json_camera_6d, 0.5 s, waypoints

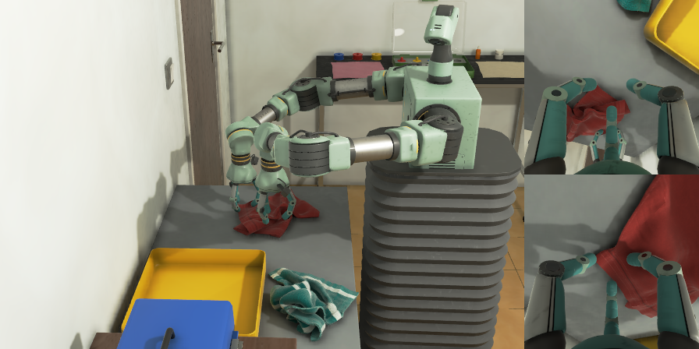R -63 93 2199, 3 89 45, 53 37 -76, 51, tips 0 -34 146, 29 17 146, -29 17 146. L 31 114 1946, 3 89 45, -59 38 -72, 51, tips 0 33 146, 29 -17 147, -29 -17 147. Base. Camera 1891, -2 -89 -45
{"right": {"position": [-0.063, 0.093, 2.199], "rotation": [0.845, -0.260, 0.467, 0.533, 0.368, -0.762], "gripper": 0.051, "thumb": [0.000, -0.034, 0.146], "index": [0.029, 0.017, 0.146], "middle": [-0.029, 0.017, 0.146]}, "left": {"position": [0.031, 0.114, 1.946], "rotation": [0.809, 0.245, -0.535, -0.588, 0.378, -0.715], "gripper": 0.051, "thumb": [0.000, 0.033, 0.146], "index": [0.029, -0.017, 0.147], "middle": [-0.029, -0.017, 0.147]}, "base": [0.000, 0.000, 0.000]}

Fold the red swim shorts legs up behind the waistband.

{"right": {"position": [-0.062, 0.099, 2.202], "rotation": [0.846, -0.259, 0.467, 0.533, 0.368, -0.762], "gripper": 0.051, "thumb": [0.000, -0.034, 0.146], "index": [0.029, 0.017, 0.146], "middle": [-0.029, 0.017, 0.146]}, "left": {"position": [0.031, 0.114, 1.946], "rotation": [0.809, 0.245, -0.535, -0.588, 0.378, -0.715], "gripper": 0.050, "thumb": [0.000, 0.033, 0.146], "index": [0.029, -0.017, 0.147], "middle": [-0.029, -0.017, 0.147]}, "base": [0.000, 0.000, 0.000]}
